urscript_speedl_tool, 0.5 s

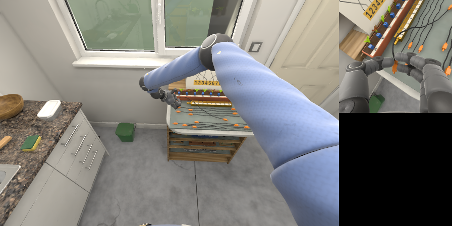R 59 742 823, 53 69 50, 39 32 -86, 2, tips 0 -14 158, 15 7 159, -15 13 160. Base. Camera 1713, 0 73 68, 100 0 0

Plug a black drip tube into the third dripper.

speedl(in_tool([0.162, -0.100, 0.136, 0.66, 0.66, -0.67]), a=5)
rq_move(255)
set_thumb([0.000, 0.000, 0.000])
set_index([0.000, 0.000, 0.000])
set_middle([0.000, 0.000, 0.000])
set_base([0.000, 0.000, 0.002])
